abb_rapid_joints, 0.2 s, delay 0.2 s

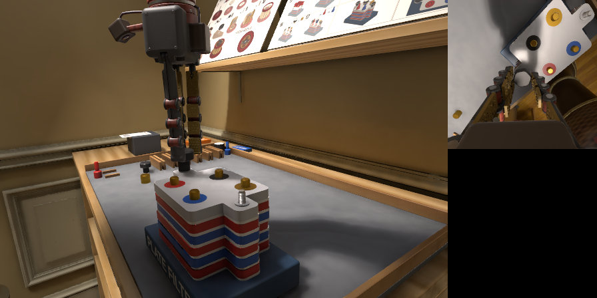R joints -10 14 45 105 1 16 43, 447 78 170, 0 0 -100, -55 -84 0, 32. Torso joints 426. Camera 350 -313 252, 38 90 -23, 92 -39 -4
MoveAbsJ [-10.3,14.0,44.7,105.3,0.7,16.1,43.0], vmax, fine, tool0;
g_MoveTo 31.6;
Set_torso [426.3];

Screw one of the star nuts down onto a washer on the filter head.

MoveAbsJ [-10.3,13.9,44.9,105.1,0.7,16.1,62.2], vmax, fine, tool0;
g_MoveTo 23.9;
